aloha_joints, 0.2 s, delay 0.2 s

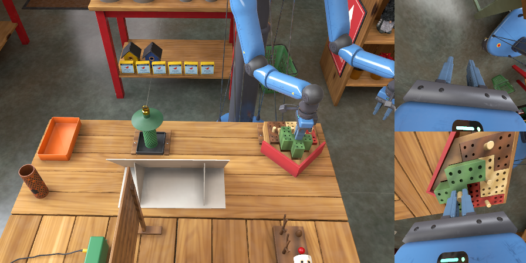R joints -10 22 89 0 -111 -56, 554 -134 141, 0 0 -100, -91 41 0, 13. L joints 9 23 83 0 -106 104, 564 289 111, 0 0 -100, -92 -39 0, 34. Torso joints 802. Base. Camera 1239 -839 1201, -61 23 -76, 36 93 0
[0.150, 0.395, 1.446, -0.001, -1.846, 1.822, 0.36, -0.173, 0.388, 1.553, -0.005, -1.940, -0.977, 0.14, 0.802, 0.000, 0.000, 0.000]

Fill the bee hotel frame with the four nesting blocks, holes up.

[0.150, 0.395, 1.447, -0.001, -1.846, 1.821, 0.36, -0.173, 0.380, 1.531, -0.005, -1.912, -0.976, 0.00, 0.802, 0.000, 0.000, 0.000]
